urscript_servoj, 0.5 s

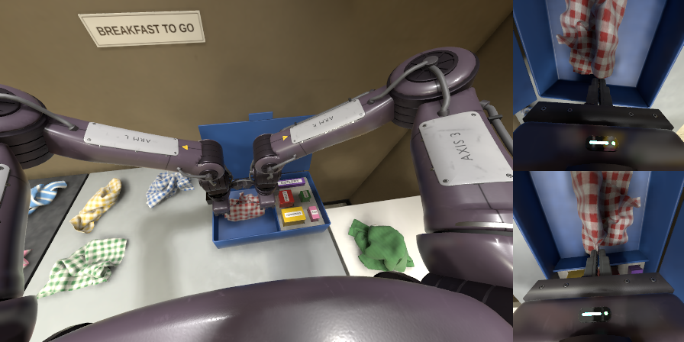R joints 106 19 -127 109 -56 1 86, 425 -79 91, 6 -1 -100, 100 1 6, 4. L joints 104 18 -125 107 -57 1 87, 423 63 91, 6 0 -100, -100 -1 -6, 2. Torso joints 766. Base. Head -8 52. Camera 131 -10 670, 61 -9 -79, -14 -99 0
servoj([1.8533, 0.3356, -2.2205, 1.8992, -0.9689, 0.0164, 1.4950]) # right
rq_move(247) # right
servoj([1.8188, 0.3105, -2.1733, 1.8754, -1.0004, 0.0106, 1.5210]) # left
rq_move(250) # left
set_torso([0.766])
set_base([0.000, 0.000, 0.0000])
set_head([-0.1393, 0.9057])

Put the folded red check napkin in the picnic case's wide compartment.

servoj([1.7370, 0.3574, -2.1999, 1.9061, -0.9812, -0.0603, 1.4835]) # right
rq_move(242) # right
servoj([1.7434, 0.3009, -2.2013, 1.8929, -0.9678, -0.0524, 1.5477]) # left
rq_move(251) # left
set_torso([0.767])
set_base([0.000, 0.000, -0.0002])
